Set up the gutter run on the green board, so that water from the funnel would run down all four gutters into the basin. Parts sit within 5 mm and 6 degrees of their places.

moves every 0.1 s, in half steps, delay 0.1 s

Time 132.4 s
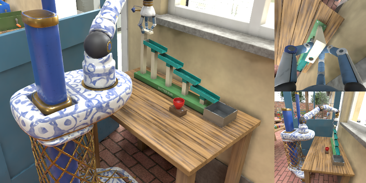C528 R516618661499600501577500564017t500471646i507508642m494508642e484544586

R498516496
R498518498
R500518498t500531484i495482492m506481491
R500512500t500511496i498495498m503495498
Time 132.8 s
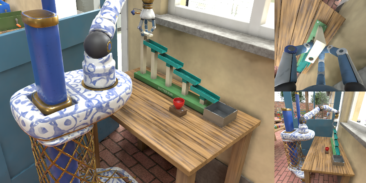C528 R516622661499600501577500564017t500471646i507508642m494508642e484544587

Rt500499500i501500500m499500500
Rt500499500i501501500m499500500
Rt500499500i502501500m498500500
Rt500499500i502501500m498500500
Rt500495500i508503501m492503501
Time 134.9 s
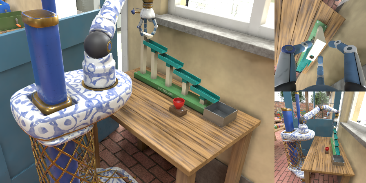C528 R515617660499600501577500564053t500465647i530517647m470517647e483542585

R517464463502494496500t500492500i508504500m492504500
R530476439502488496500t500488500i511506500m489506500
R543484420502482494500t500490500i509505500
R550492408502478494500
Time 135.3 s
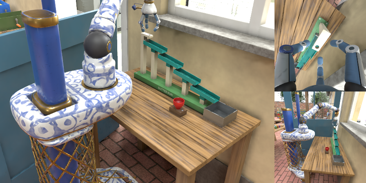C528 R520611651501600503573497568072t500455647i538522647m462522647e483532576

R550502400502476494500e497444434
R550512396502476492500
R546524398502474490500
R542534398500472490500
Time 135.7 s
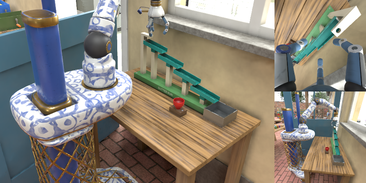C528 R531612631506600506560491579079t500452647i541524647m459524647e483521562

R538548397500472490500
R532558401500476490500
R528566403498478490500
R524572405498480490500
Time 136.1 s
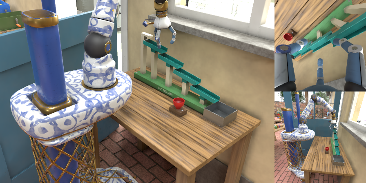C528 R539622610512599509543486589079t500452647i541524647m459524647e484517553

R524576403498484492500
R524578405496488492500
R524578405496490492500
R524578405496490492500
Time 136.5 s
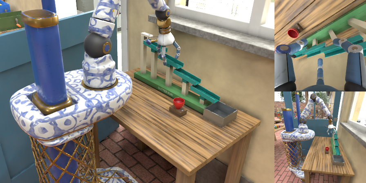C528 R544639590518598509532485594079t500452647i541524647m459524647e490517550

R526576403498492494500
R526576405498494494500
R526576409496494494500
R523574415496494494500
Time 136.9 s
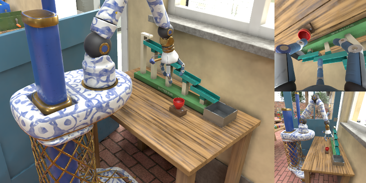C528 R549653572521597509527485595079t500452647i541524647m459524647e500521547

R521566433498494494500
R516552453498494496500
R509528476
hold
